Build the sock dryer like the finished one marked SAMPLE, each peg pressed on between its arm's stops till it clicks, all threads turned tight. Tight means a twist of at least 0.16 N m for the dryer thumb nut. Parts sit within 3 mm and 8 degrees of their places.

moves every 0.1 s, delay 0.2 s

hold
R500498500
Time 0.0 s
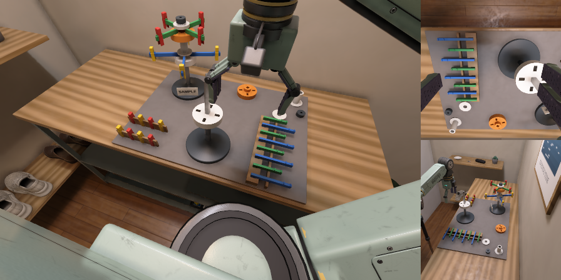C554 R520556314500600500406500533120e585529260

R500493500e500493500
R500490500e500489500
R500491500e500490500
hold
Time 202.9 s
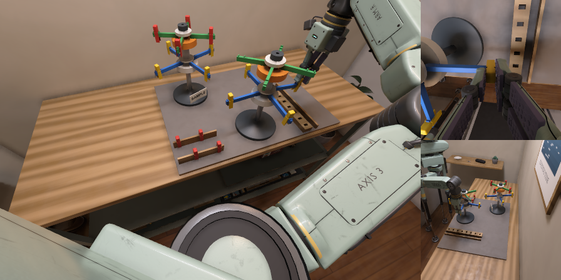C554 R578581374486599495593515534012e581545291

R500506501499500501500
hold
hold
R500504500
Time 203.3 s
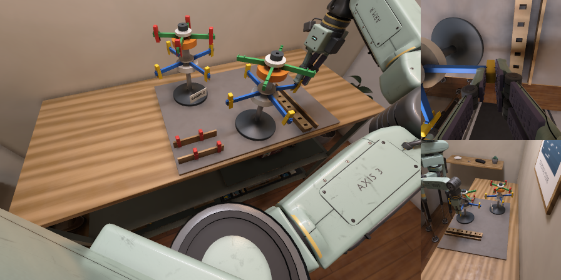C554 R578582374485599495593516534012e581546291

hold
R500503500500500499500
R499499499502500495500
R497495499504500491500
R497492498504500489500
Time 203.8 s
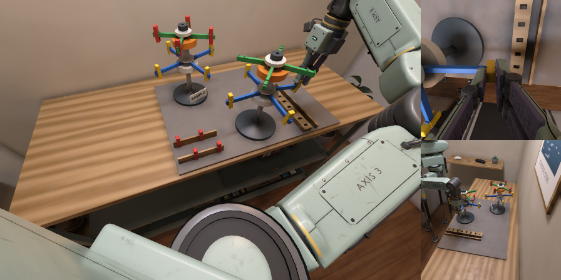C554 R578582374486599495593514534012e582546290

R497492499503500490516
R498494499502500494500
hold
R501500500
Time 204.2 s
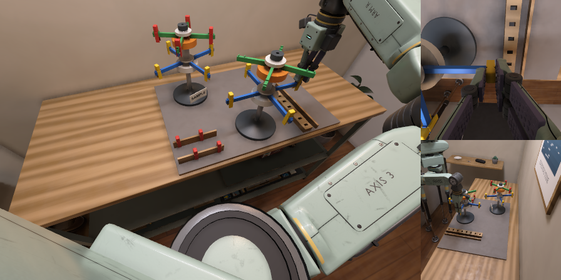C554 R576578374500600500594500535018e582541287

hold
hold
hold
hold
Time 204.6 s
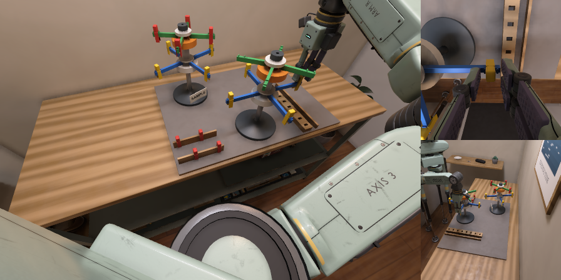C554 R576578374500600500594500534028e582541287

R500489500
R498477500
R488465501
R476460502
R466459504
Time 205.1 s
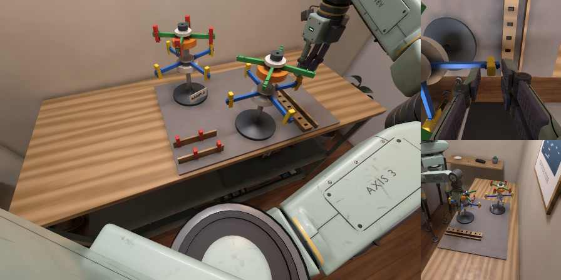C554 R576573374500600500594500534028e581539287

R462461504
R458462503
R456464501
R453469498
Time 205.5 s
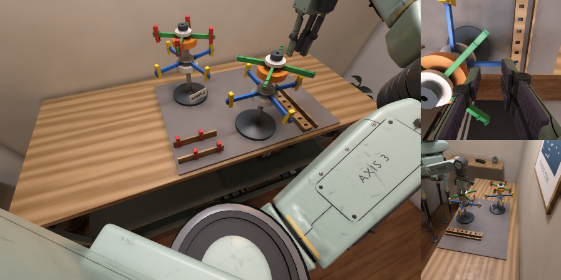C554 R562556375500600500594500534028e573531292

R452476495
R449482490
R448489487
R446495483
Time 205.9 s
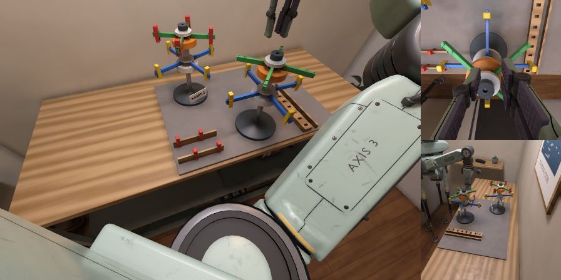C554 R541544373500600500594500534028e564523296

R447501481e496497502
R450510479
R454520479e504509506
R462531479e509518508
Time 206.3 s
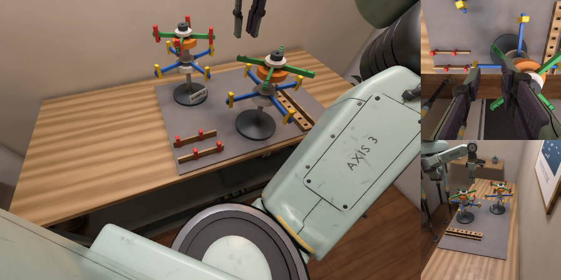C554 R519544366500600500594499535028e562521296

R469539480e512521506
R477547481
R482550482
R485550482
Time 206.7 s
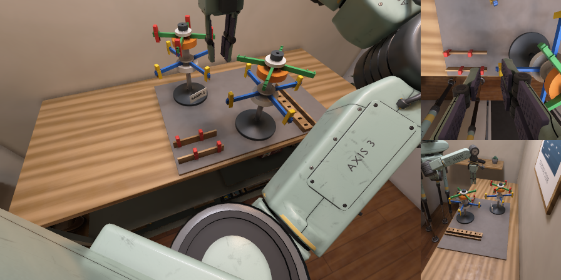C554 R505558358501600500594499535028e566527298

R485552482
R485551482
R485552482
R486550483
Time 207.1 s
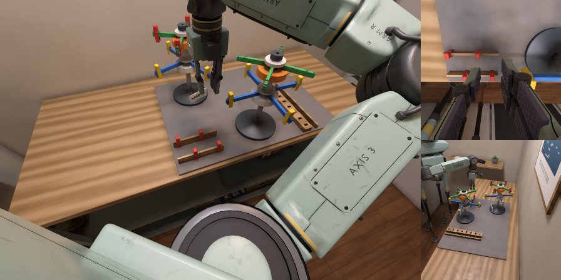C554 R499579351500600500594500534028e571534298

R488547485
R491539490
R495530495
R499516498
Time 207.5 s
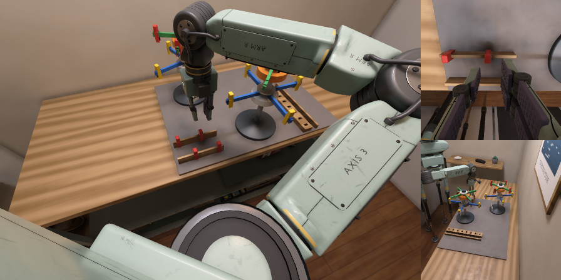C554 R494597345500600500594500534028e572539299

hold
hold
hold
R500500501
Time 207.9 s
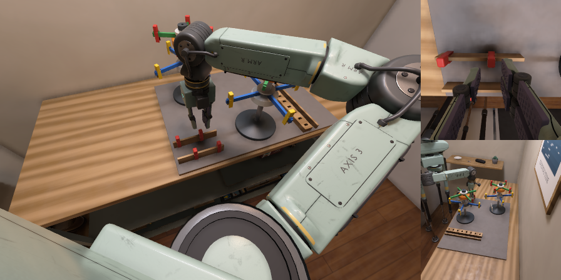C554 R494602344500600500594500534028e573542300

hold
R500505501
R500513502
R500521502
R500524502
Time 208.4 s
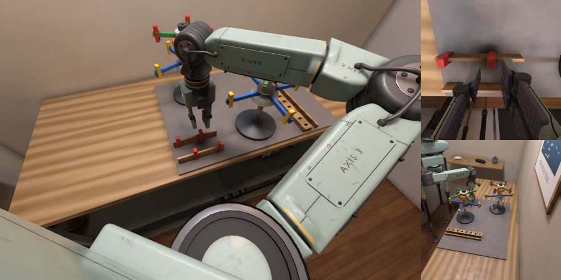C554 R494604344500600500594500534028e573543301

R500521501e501512505
R500515500
R499508500
hold
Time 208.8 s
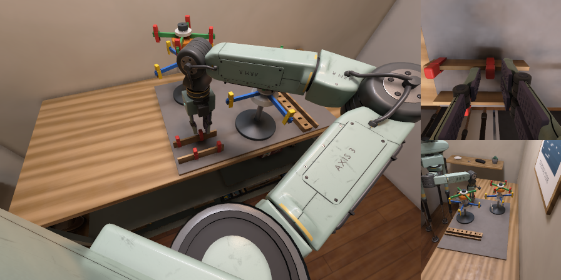C554 R494612345500600500594500534028e573546302

hold
R500499500500500500472
hold
hold
